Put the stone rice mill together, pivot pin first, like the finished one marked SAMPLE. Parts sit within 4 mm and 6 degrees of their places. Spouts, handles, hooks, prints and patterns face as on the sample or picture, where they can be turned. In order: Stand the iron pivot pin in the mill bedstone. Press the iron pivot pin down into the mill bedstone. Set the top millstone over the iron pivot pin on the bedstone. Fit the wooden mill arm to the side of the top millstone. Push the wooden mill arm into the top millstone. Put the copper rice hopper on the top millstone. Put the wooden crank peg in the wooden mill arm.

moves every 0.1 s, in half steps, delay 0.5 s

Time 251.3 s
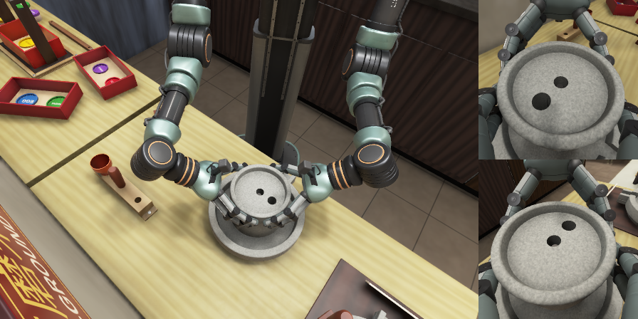C554 R513645334582557500500500400126t500424644i512569646m488565647e475600413 L526645335419559501502500600126t500575645i512429645m488432646e587609413

R514494509 L492492504t500455506
L492492504
hold
R513492506
hold
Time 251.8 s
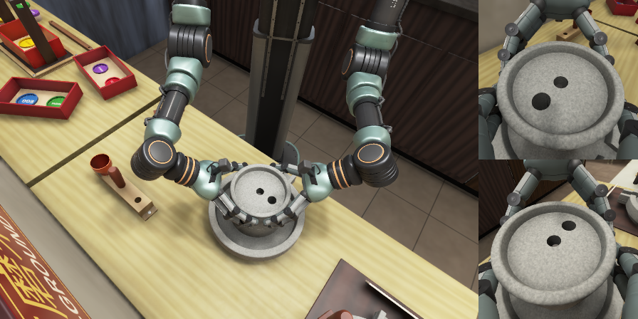C554 R513645335582557500500500400126t500424644i512569646m488565647e475600413 L526645335419559502502500600126t500575645i512429645m488432646e587609413

hold
R508494502t500530507i500473504m500477503 L496494501t500467507i500524505m500522504
R502496501t500510503i500491502m500492501 L497496501t500489504i500508502m500507502
R500496500t500499500i500501500m500501500 L500498500t500501500i500499500m500499500
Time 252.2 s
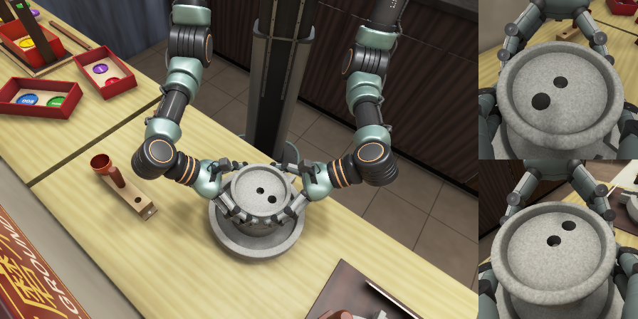C554 R513645335582557500500500400126t500424644i512569646m488565647e476601414 L526645336419559502502499600126t500575645i512429645m488432646e587609414

R497496501t500498500i500502500m500502500 L502498501t500502499i500498500m500498500
Rt500498499i500503500m500503500 L504496501498498499500t500502499i500497500m500497500
R496494501t500497498i500504500m500504500 L504494501t500503498i500496500m500496500
R493488502t500492495i500511496m500514496 L506488502t500508495i500491496m500489496
R491480501t500495497i500509496 L510482503t500506497i500493497
R491472501t500499499 L511472504t500502499
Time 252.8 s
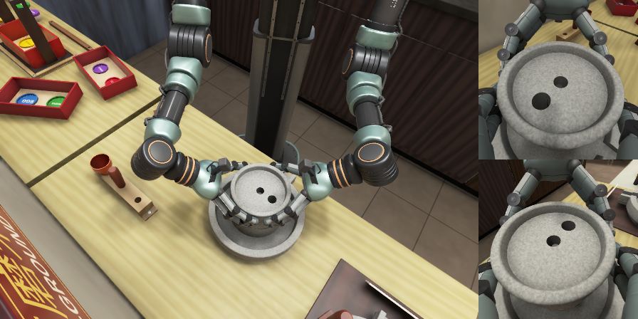C554 R513645335582557500501500400126t500422644i512569646m488566646e475600413 L526645336419559501501500600126t500577645i512428645m488431646e587609414

R491462501 L512462502i500499499
R491456503m500501499 L510456501
R491454503 L510454501
R493464502 L508462502
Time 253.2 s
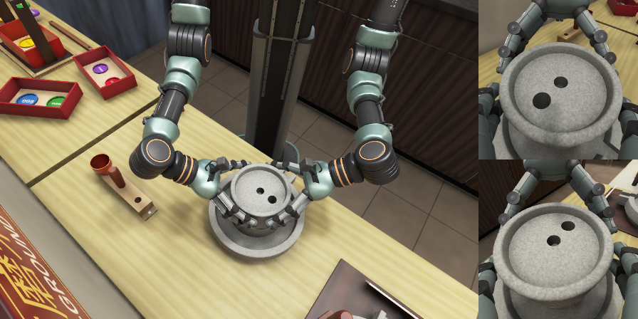C554 R512643335583556500500499400126t500418642i512576645m488573646e475600413 L526644335419559500500500600126t500581642i512422644m488425645e587609414

R495476503 L504474501
R497486501
L501496503
hold
